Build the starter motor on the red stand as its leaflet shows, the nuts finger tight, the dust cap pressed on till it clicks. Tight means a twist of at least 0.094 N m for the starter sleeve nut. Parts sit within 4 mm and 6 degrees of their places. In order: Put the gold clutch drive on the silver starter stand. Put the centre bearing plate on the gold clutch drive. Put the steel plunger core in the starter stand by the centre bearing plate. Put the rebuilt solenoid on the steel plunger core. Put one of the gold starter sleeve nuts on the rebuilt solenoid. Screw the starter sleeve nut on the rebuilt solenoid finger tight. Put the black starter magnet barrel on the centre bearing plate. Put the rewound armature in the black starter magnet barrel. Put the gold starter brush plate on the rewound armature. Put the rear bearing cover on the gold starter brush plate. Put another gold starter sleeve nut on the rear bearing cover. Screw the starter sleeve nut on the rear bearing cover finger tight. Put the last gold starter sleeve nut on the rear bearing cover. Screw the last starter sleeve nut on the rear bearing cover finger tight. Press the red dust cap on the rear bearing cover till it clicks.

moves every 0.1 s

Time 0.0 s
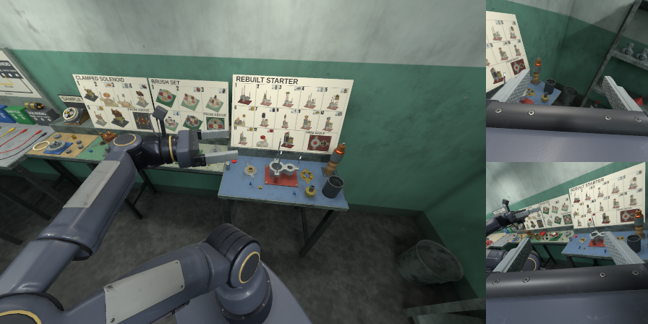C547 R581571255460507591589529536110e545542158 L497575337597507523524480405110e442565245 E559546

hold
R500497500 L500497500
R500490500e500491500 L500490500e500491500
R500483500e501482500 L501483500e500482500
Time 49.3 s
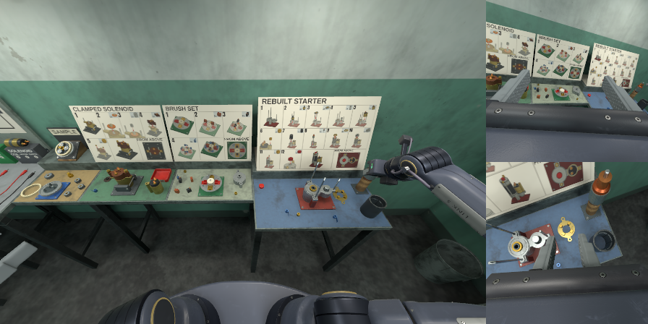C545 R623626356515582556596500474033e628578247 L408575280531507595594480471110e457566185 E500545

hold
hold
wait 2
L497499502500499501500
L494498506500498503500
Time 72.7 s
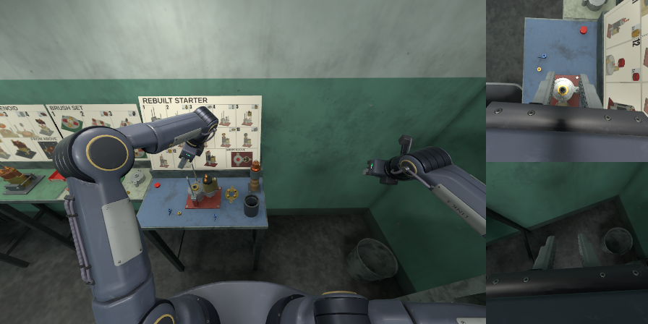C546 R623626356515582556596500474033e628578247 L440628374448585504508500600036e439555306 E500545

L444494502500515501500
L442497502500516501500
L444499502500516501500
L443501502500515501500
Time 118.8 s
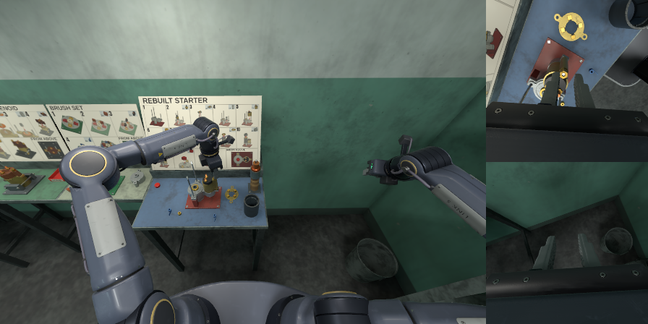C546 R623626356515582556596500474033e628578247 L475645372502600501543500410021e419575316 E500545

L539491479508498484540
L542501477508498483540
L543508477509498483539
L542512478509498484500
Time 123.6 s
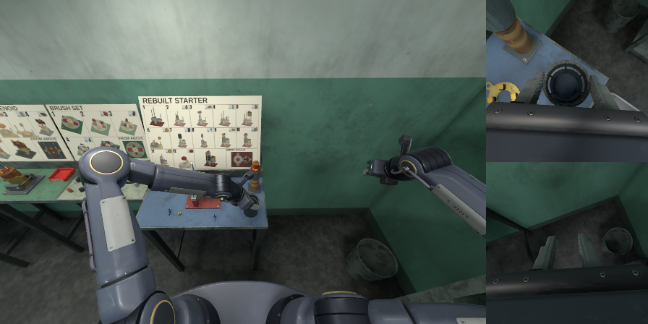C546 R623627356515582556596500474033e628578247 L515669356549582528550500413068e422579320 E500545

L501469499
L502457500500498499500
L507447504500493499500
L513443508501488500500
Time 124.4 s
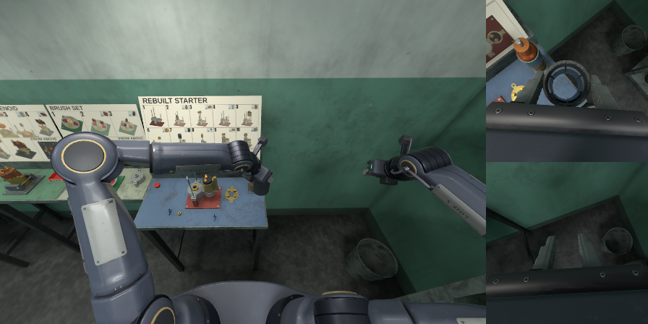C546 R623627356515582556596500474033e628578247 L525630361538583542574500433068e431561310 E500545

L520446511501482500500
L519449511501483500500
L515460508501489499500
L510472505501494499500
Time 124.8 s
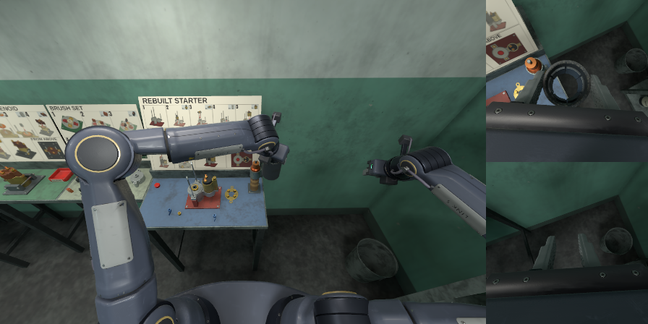C546 R623627356515582556596500474033e628578247 L533612365529582549586500449068e442556308 E500545

L504485502
hold
hold
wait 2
B500505500
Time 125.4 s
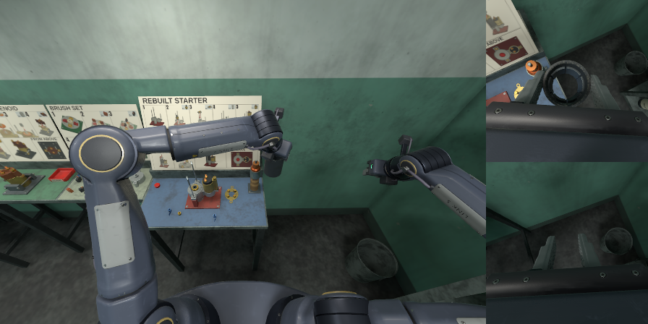C546 R623627356515582556596500474033e628578247 L534610366529582549586500450068e444555308 E500545

B500514500
B500526500
B500536501
B500545501
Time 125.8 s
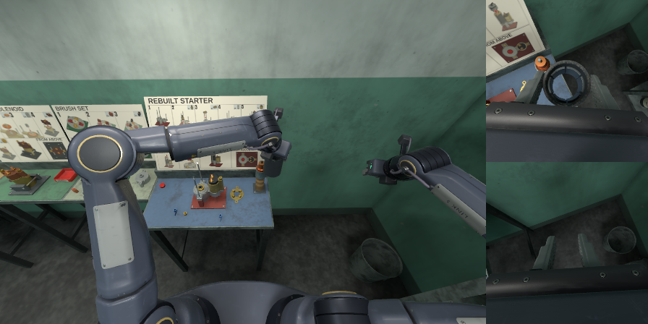C546 R622627356515582556596500474033e627578247 L533610366529582549586500450068e443555308 E500545

B500553501
B500559501
B501564502
B501570502
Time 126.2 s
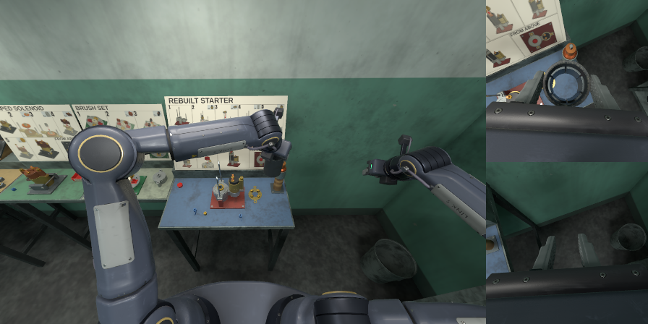C546 R622627356515582556596501474033e627578247 L533610366529582549586500449068e444555308 E500545

B500572502
B500573502
B500572502
B500569501
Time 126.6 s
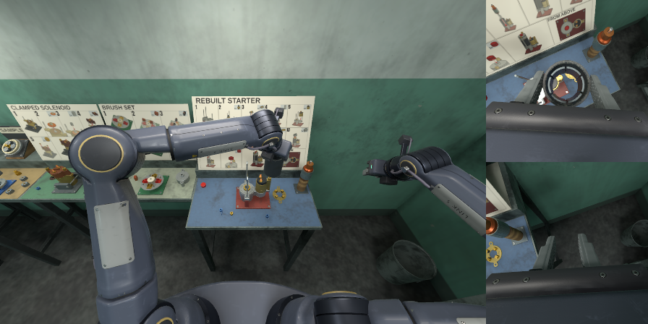C546 R622626356515582556596500474033e624578247 L534610366529582549586500449068e441555308 E500545

L499498499 B500563501
B501557501
B501549501
B500541501
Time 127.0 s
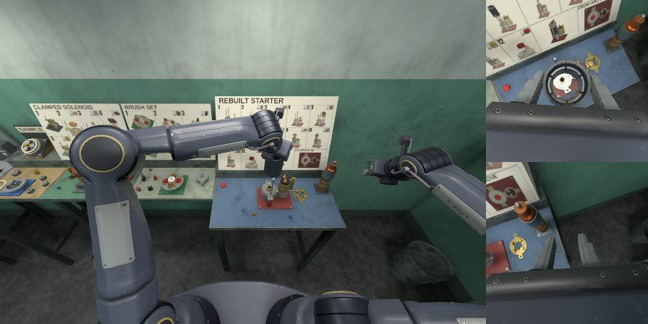C546 R623626356515582556596500474033e626578247 L534610366529582549586500449068e443556308 E500545

B500531501
B500521501
B500510500
hold
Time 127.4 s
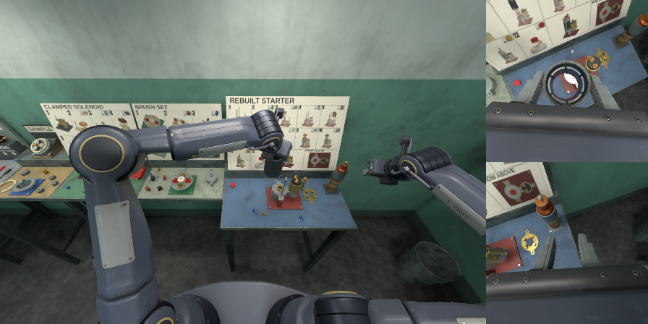C546 R623626356515582555596500474033e629578246 L534610366529582549586500449068e445555308 E500545

hold
hold
hold
hold
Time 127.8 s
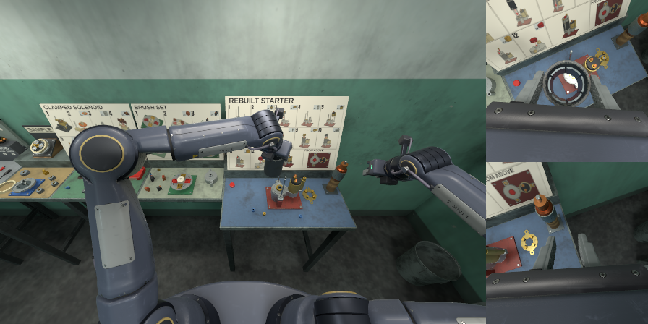C546 R623627356515582556596500474033e628578247 L534611366529582549586500449068e444555308 E500545

hold
hold
L505498502
L511499506
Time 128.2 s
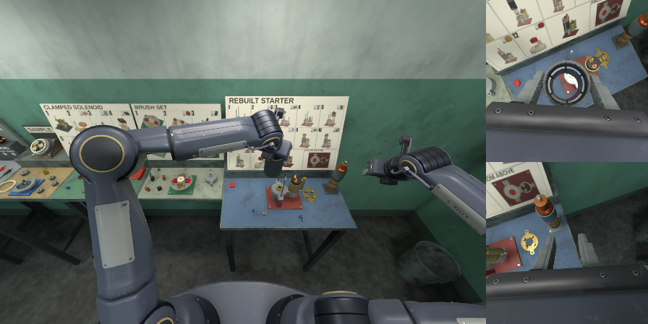C546 R623627356515582556596500474033e628578247 L535610367529582549586500450068e445556308 E500545

L521501510
L526502513
L526506512501500499500
L519509510
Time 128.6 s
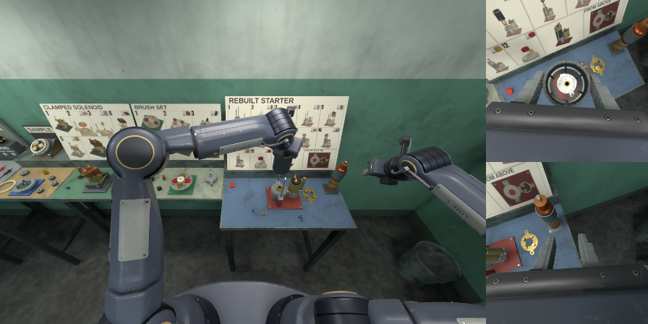C546 R623627356515582556596500474033e628578246 L545613372529582549586500449068e455560313 E500545

L509514505
L502518501
L499524498
L498529498
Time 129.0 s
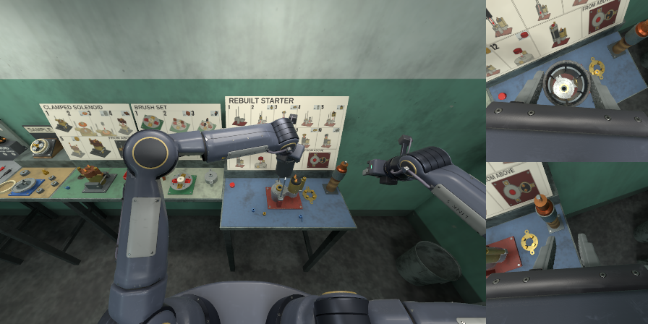C546 R622627356515582556596500474033e628578246 L548621374529582550586500450068e458564316 E500545

L498532498
L499534498
L499534498
L498532498
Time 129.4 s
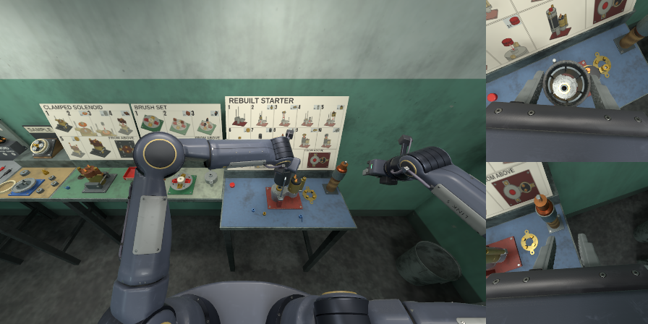C546 R622627356515582556596500474033e628578246 L548637374529582550586500450068e459567319 E500545

L498526498
L498521498
L499515498
L499508498
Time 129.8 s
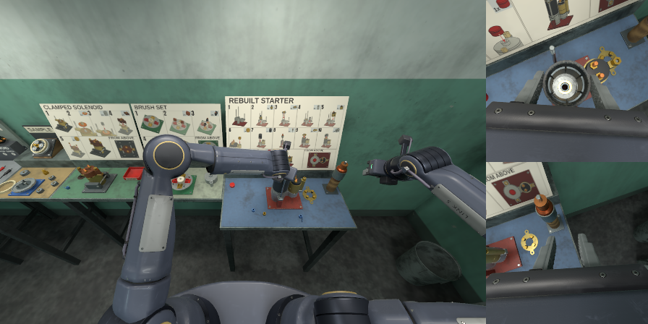C546 R622627356515582556596500474033e628578246 L547646373529582550586500449068e461571321 E500545

L499504498
L499501498
L498499499
L498498499
hold
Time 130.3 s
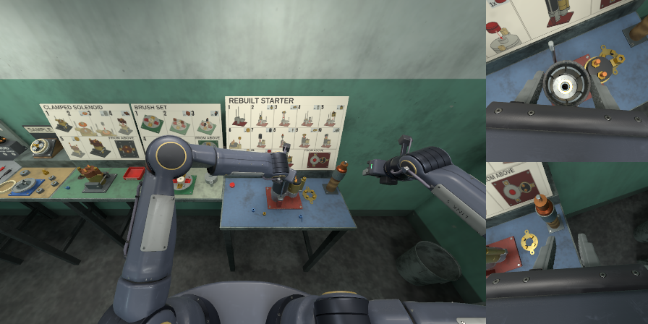C546 R622627356515582556596500474033e628578247 L547649374529582550586500449068e461571321 E500545

hold
L499500499500500500510
L499500499500500500508
hold
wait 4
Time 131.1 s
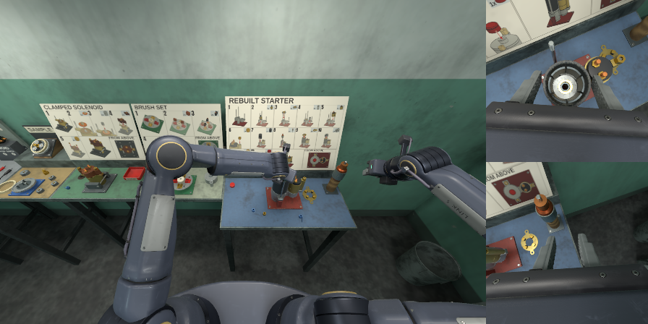C546 R623627356515582556596500474033e628578247 L547649374529582550586500449076e461572321 E500545

hold
R496497510500500500519 L499488499
R493496523 L499475499
R488495539 L499458500
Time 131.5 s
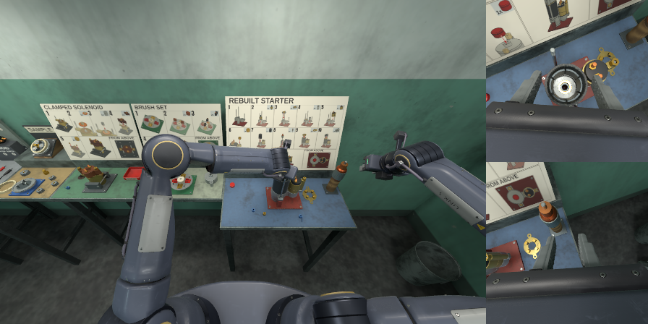C546 R621626361515582555596501474033e628578252 L547645374529582550586500449076e460570320 E500545

R486496549 L495450499
R486502551500501499500 L479452497500499500500
R488510544e495515549 L461464495500497500500
R491514527 L447477494500494500500
